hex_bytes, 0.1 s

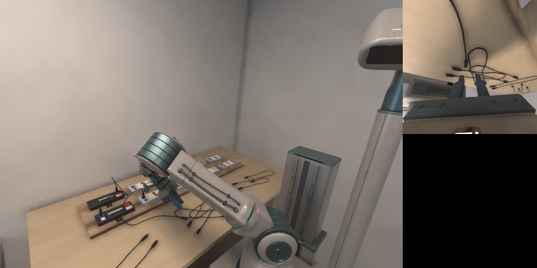R -73 571 741, 60 80 -2, 4 -1 100, 26. Base. Camera 646, 1 30 96, 100 -4 0

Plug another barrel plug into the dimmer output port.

82B7E187082873F836C44800800800
